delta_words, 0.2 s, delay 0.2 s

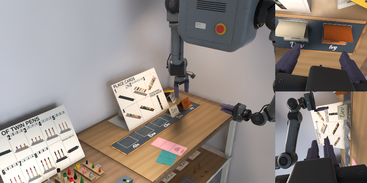R 514 821 1569, -76 0 65, 0 100 0, 16. L 312 870 1873, 8 99 -8, 73 0 68, 94. Base. Camera 1004, 0 42 91, 100 -1 0

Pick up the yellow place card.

R right 0 tipaway 0 L left 4 up 7 away 89 cw 7 tipright 1 B500500500
